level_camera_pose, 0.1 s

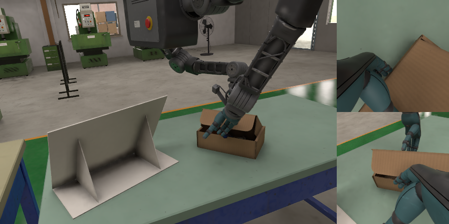R 132 392 818, -59 79 16, 51 21 84, 96, tips 15 -12 123, 21 106 124, 4 105 125, -12 107 122. L 250 426 1001, -51 66 -55, -52 -75 -41, 96, tips 16 12 122, 21 -107 124, 4 -106 126, -12 -107 122. Base. Camera 521, -2 35 94, 100 7 0
R533598454441579516551521584096t500500500i500500500m500500500r500500500 L563607500449566445448425459096t500500500i500500500m500500500r500500500 B500500500

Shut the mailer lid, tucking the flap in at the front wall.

R535599458443580519551516584096i500501500m500502500 L563606501448564444449424461096t500496502i500504501m500501500r500506500
